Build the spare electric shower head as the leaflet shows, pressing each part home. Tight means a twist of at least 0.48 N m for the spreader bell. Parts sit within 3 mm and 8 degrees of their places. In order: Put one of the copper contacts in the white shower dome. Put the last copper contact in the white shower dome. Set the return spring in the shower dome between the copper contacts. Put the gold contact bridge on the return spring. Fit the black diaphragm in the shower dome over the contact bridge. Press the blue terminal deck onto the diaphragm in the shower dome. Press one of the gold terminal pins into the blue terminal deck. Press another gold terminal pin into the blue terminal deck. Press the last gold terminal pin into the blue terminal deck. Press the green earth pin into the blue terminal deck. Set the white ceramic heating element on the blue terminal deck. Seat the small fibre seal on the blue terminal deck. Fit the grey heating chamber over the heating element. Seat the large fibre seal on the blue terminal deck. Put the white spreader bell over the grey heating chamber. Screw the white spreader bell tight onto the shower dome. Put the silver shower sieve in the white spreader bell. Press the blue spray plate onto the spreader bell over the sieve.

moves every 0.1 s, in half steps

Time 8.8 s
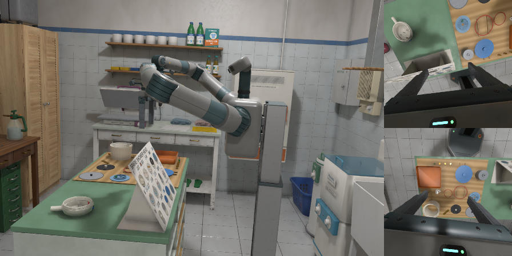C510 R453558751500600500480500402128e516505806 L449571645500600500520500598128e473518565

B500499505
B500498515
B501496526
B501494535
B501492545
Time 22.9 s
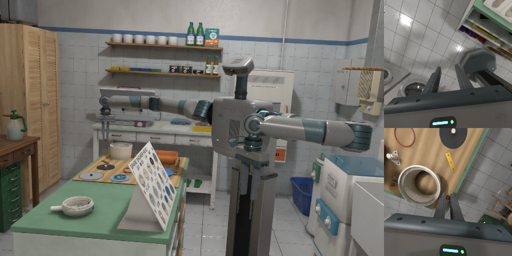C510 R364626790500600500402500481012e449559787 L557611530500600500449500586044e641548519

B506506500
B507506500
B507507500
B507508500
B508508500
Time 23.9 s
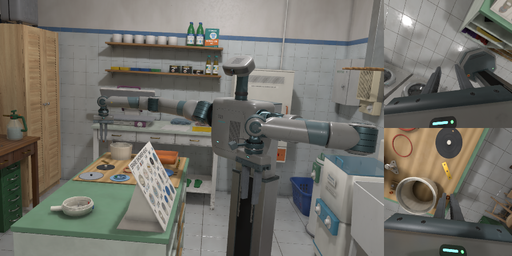C510 R364626779500600500402500481012e449559776 L556611519500600500449500586044e640548508

B508507500
B507507500
B507507500
B506506499
B506505500
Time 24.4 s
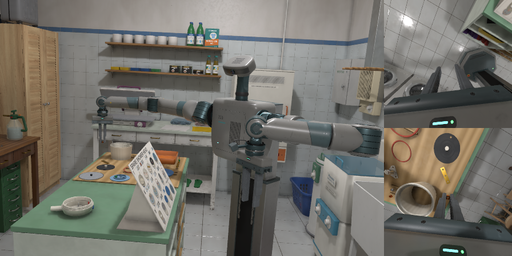C510 R363626774500600500402500482012e448559771 L555611514500600500449500586044e639548503

B505505500
B504505500
B504504500
B503503500
B503503500
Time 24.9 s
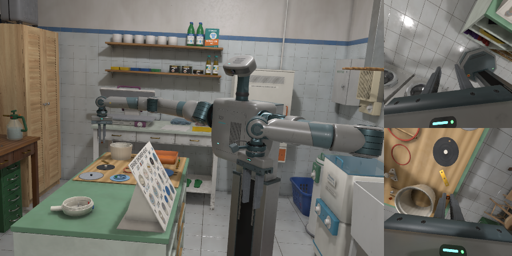C510 R363626771500600500402500482012e448559768 L555611511500600500449500586044e639548500

hold
hold
hold
B501500500
hold
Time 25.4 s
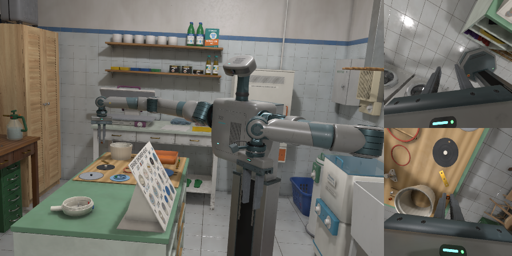C510 R363626770500600500402500481012e448559767 L555610510500600500449500586044e639548499

B501502500
B501502500
B502502500
B503502500
B503503500
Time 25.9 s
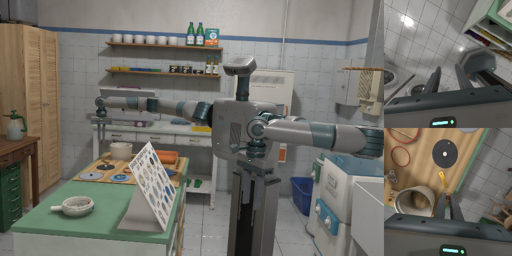C510 R363626769500600500402500481012e448559766 L555611509500600500449500586044e639548498

B503503500
B503504500
B503504500
B504504500
B504503500
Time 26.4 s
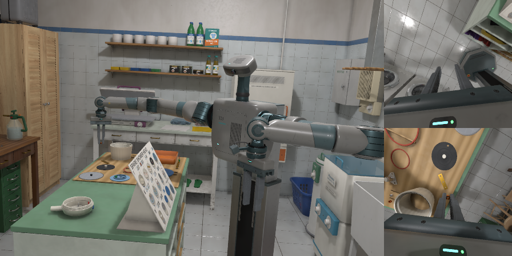C510 R363626766500600500402500481012e448559763 L555611506500600500449500586044e639548495

B504504500
B504504500
B504504500
B503503500
B503503500
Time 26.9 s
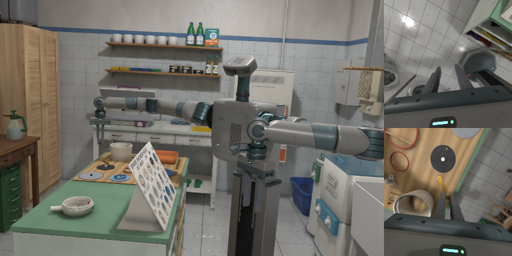C510 R363626763500600500402500481012e448559761 L554611503500600500449500586044e639548492

B503503500
B503503500
B503503500
B503503500
B502502500
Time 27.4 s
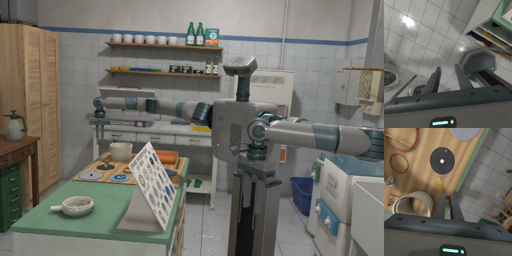C510 R362626761500600500402500482012e447559758 L554611501500600500449500586044e638548490

B502502500
hold
hold
hold
hold
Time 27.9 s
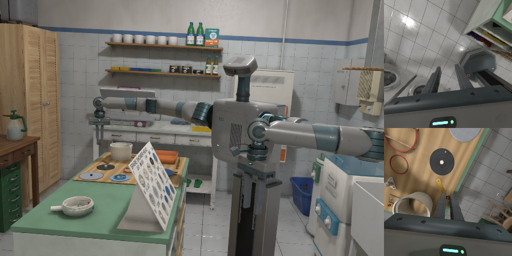C510 R362626760500600500402500482012e447559758 L554611500500600500449500586044e638548489

R506484479
R508472453
R512474416
R517484388
R519498370
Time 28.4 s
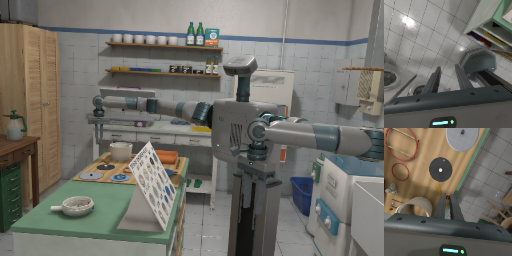C510 R363623750500600500402500482012e448559759 L554611500500600500449500586044e638548489

R519506362
R518510359
R520512358497498500500
R521512359
R521512359
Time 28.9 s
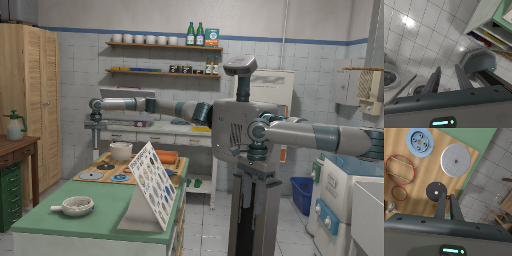C510 R366625725500600501402500481012e445557755 L554611500500600500449500586044e638548489

R521512359
R520514358e455476448
R518514359499498499500e454472441
R518512359e452472437
R520512360e450474430
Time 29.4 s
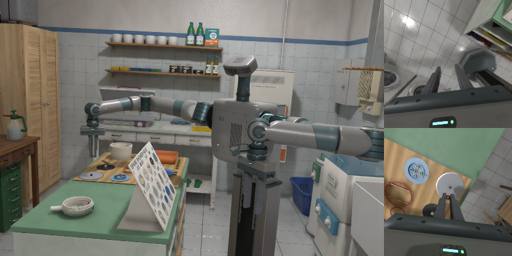C510 R370629693500600500402500480012e436553745 L554611500500600500449500586044e638548489

R520510360e450474424
R520512360
R519512362
R520514360
R520514360499498501500
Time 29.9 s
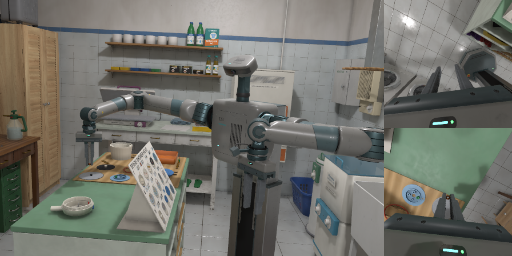C510 R373632664501600500402501480012e426548729 L554611500500600500449500586044e638548489

R520514360
R519512362e460486393
R519512362
R519512362
R518514359
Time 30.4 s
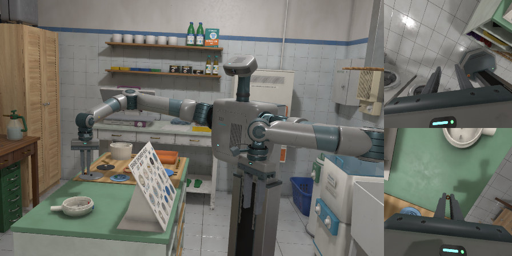C510 R377635636500600500402500479012e418546707 L554611500500600500449500586044e638548489

R520514360
R520514360
R519514362499498501500e488508369
R519514362e493510363
R517520366e500514367
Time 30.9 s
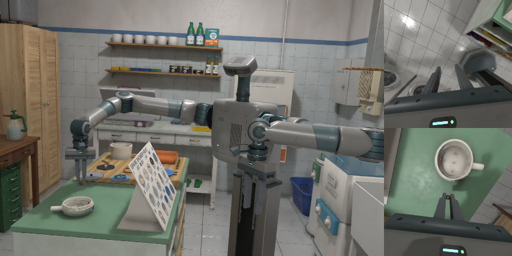C510 R380638607500600500402500479012e415547682 L554611500500600500449500586044e639548490

R515526386
R512530413
R508524447
hold
hold
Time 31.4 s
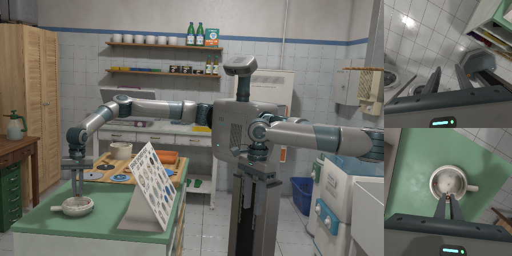C510 R382643590500600500402500478012e415551665 L554611500500600500449500586044e639548490

hold
hold
hold
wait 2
R500500506
hold
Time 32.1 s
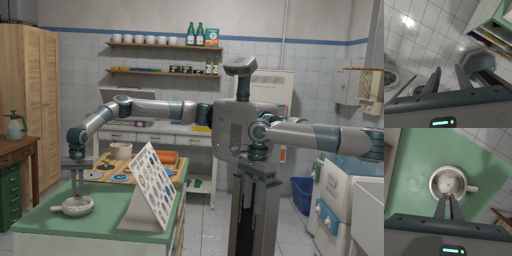C510 R382643590500600500402500478012e415551665 L554611500500600500449500586044e639548490

hold
hold
hold
R503516503
R506532503
R506540503
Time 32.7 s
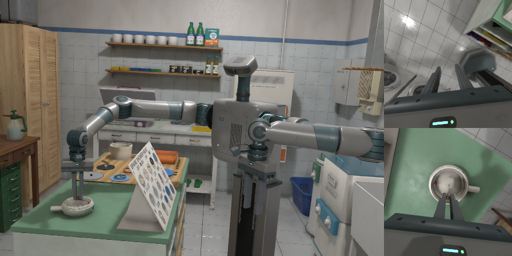C510 R383647590500600500402500478012e415552665 L555611500500600500449500586044e639548490

R504536501
R503528503
R503520503
R503512503
hold
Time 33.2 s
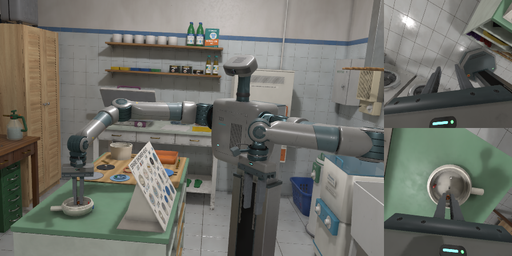C510 R383652590500600500402500478012e415555665 L554611500500600500449500586044e639548490

hold
hold
hold
R501510501
R501520501
R501524501
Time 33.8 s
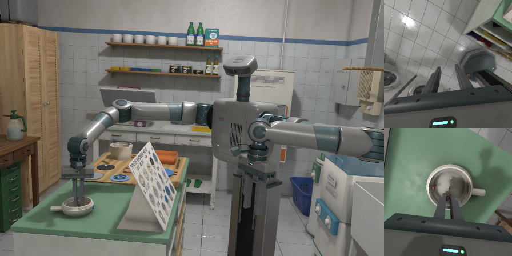C510 R383654590500600500402500478012e415556664 L555611500500600500449500586044e639548490

R500520503
hold
hold
hold
R500502503500500500510
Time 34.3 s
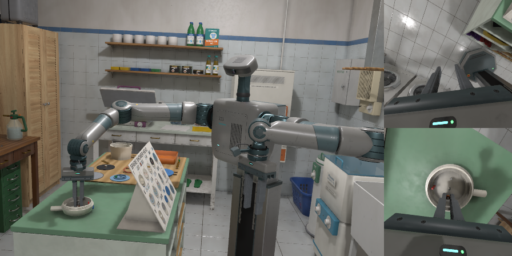C510 R383656590500600500402499478013e415558664 L555611500500600500449500586044e639548490

R500502503500500500506
hold
hold
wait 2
R502472504
R502440504
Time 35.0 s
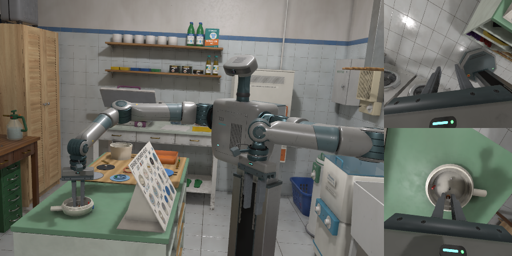C510 R383654590500600500402500478018e415557664 L554611500500600500449500586044e639548490

R502416510
R507412522500500500511e498450523
R514430556501502499500e498456558
R521450590500504497500e497464589
R526470619e499474619
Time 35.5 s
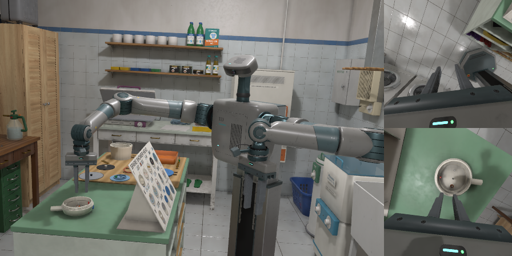C510 R385640599500600500402500480029e415548674 L555611500500600500449500586044e639548490

R528482635499504499500
R530490642500504500500
R531496643501506499500
R533496642501506499500
R533496642501506499500
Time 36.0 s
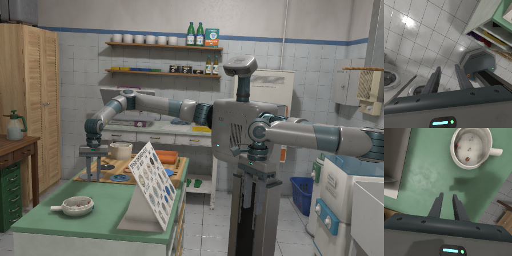C510 R391638628499600499401499483029e417546702 L554611500500600500449500586044e639548490

R533496642501506499500e538508630
R534496643e545514628
R533496642501506499500e553514628
R533496642
R533496642500506500500
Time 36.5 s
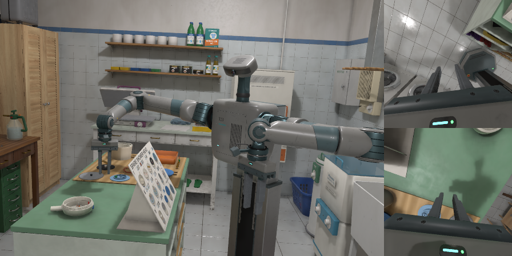C510 R397638656500600499401500486029e427549731 L554611500500600500449500586044e639548490

R533496642501506499500
R533498642501506499500
R533496642501506499500
R533496642501506499500
R533496642501506499500
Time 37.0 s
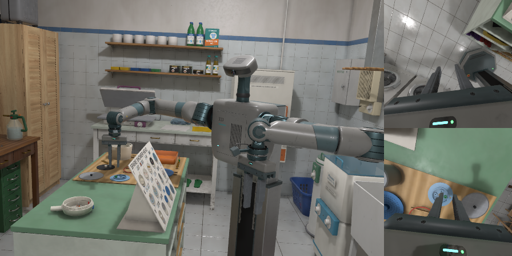C510 R403637685500600499400500491029e445559756 L554611500500600500449500586044e638548489

R533496642501506501500
R533496642501506501500e608558578
R533496642503506500500e608554569
R532496639501506499500e604552558
R531496640501506499500e605550551
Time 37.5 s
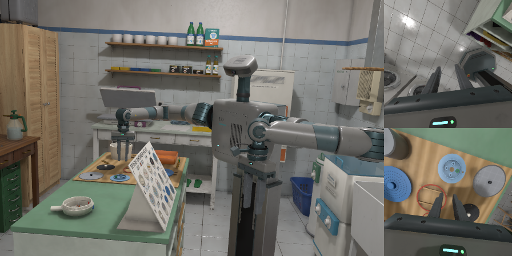C510 R409637714500600499400500495029e468570772 L554611500500600500449500586044e638548489

R531496640501506499500e605546545
R533496642503506500500e601536538
R533496642503506500500e595526533
R533496642503506500500
R533496642e583490528
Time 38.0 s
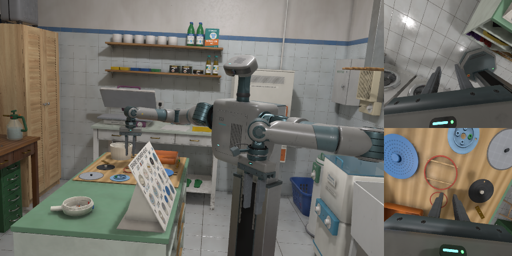C510 R415636742500600499400500499029e489578780 L554611500500600500449500586044e638548489

R534496640501506499500
R533496642
R533494642501506501500
R533494642501506501500e560498512
R533496642501506501500e554498509
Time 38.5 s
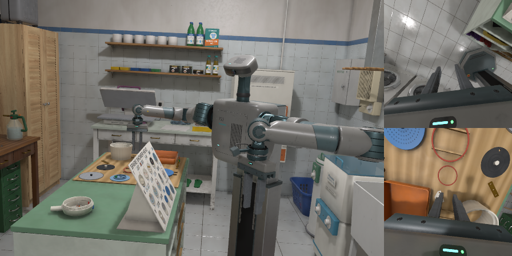C510 R421635771500600499400500503029e504575785 L554611500500600500449500586044e638548489

R533500642e541502505
R533504642503506500500e534498504
R532514639e527498503
R531530635503506500500e517500502
R529546625e511508500
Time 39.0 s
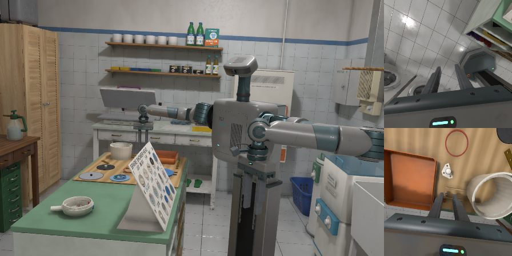C510 R427638799500600499400500506029e511576785 L554611500500600500449500586044e638548489

R522560594501504501500
R515564563
R508550532
hold
hold
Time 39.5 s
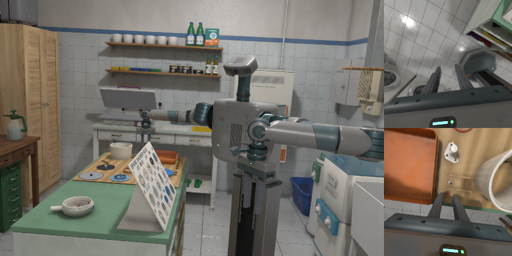C510 R430648810500600499400500507029e511578785 L554610500500600500449500586044e638548489

hold
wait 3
R501498499
R503498497
hold
hold
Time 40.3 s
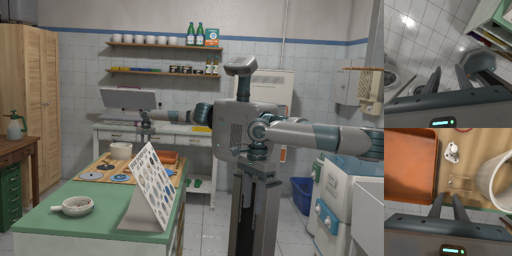C510 R430648809500600500400500507029e511578785 L554611500500600500449500586044e638548489

hold
R500516497
R500532494e496520496
R498540493
R500534497
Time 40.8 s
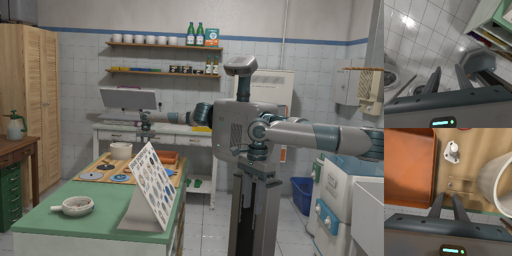C510 R429653808500600500400500507029e511581785 L554611500500600500449500586044e638548489

R501522499
hold
hold
hold
R503498500500500500470
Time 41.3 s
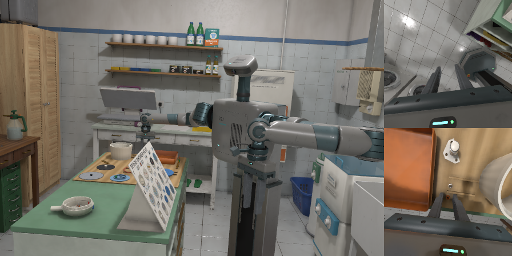C510 R429656808500600500400500507024e511582784 L554611500500600500449500586044e638548489

hold
hold
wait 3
R500464494
R498430485e502472507
R492408452500498500500e505468507
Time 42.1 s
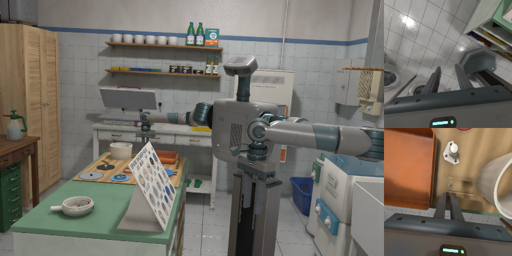C510 R429651808500600500400500507013e511580785 L554611500500600500449500586044e638548489

R488410418e500474506
R481428388500496500500e494482503
R478450368499496499500e486490501
R476468358499494499500e477496498
R474482354e464506494
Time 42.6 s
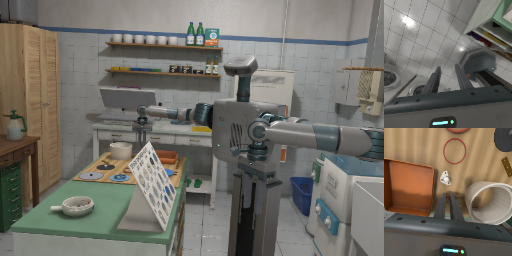C510 R425638786500600501400500505013e510576785 L554611500500600500449500586044e638548489

R476492352499494499500e457506493
R476496352e450502492
R474500351497494500500e442500490
R474500351e431500486
R474502351497494500500e427496485
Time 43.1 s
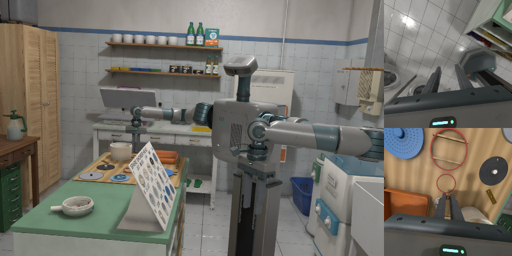C510 R420637757500600501400500502013e500576784 L554611500500600500449500586044e638548489

R476500352497494500500e420492481
R476500352497494500500e411488475
R476500352497494500500e401480469
R476500352500494500500e397476465
R476500352499494501500
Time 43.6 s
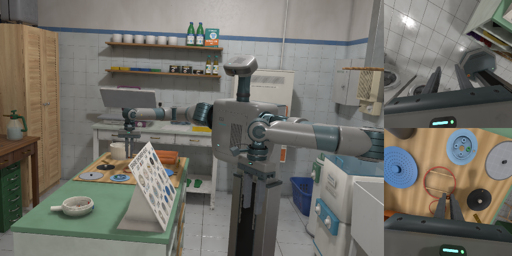C510 R414638726500600500400500498013e481573778 L554611500500600500449500586044e638548489

R476500352499494501500
R476500352497494500500
R476500352
R476500352499494499500
R474500354499494501500
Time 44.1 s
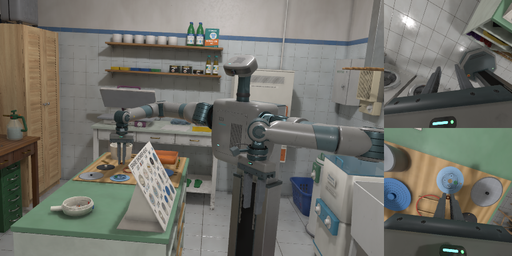C510 R409638699500600501400500494013e457564766 L554611500500600500449500586044e638548489

R476500352499494501500
R476500352499494501500
R476500352497494500500e397450378
R476500352497494500500
R474500354499494501500
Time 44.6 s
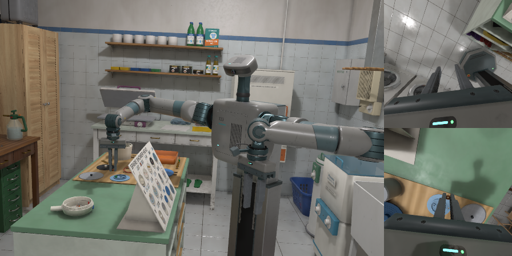C510 R403639666500600500401501489013e435554743 L554611500500600500449500586044e638548489

R476500355499494501500
R474500354499494501500
R476500352e439476357
R476500352499494501500e447478353
R476500352e456484350
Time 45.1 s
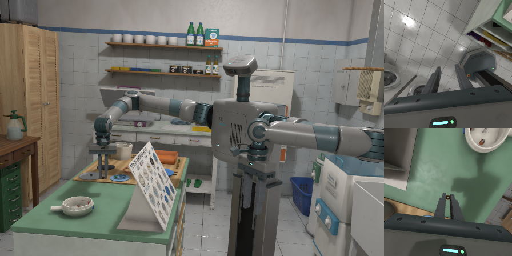C510 R397639636500600501401501486013e420548715 L554611500500600500449500586044e638548489

R474500354499494501500e464492350
R474500354e473498350
R474500354499494501500
R474500354499494501500
R474500354
